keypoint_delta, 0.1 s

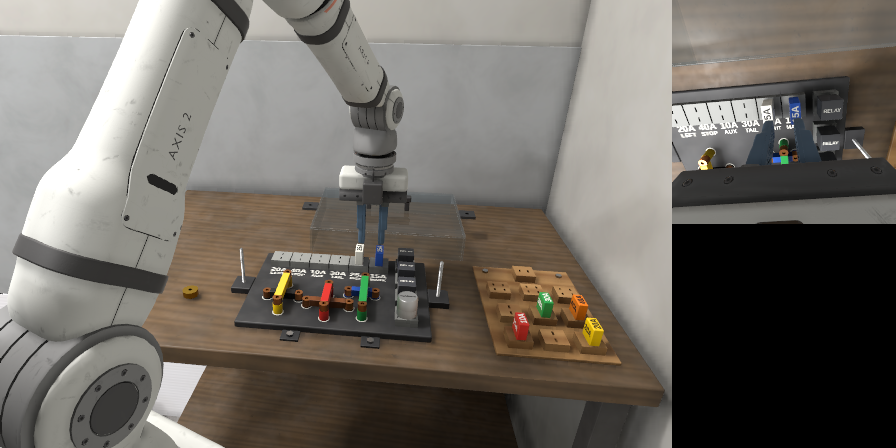R 67 378 747, 1 100 -1, 99 -1 -11, 23. Base. Camera 458, 0 43 90, 100 -1 0

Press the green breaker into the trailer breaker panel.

R547490475495499501505499500 B500500500
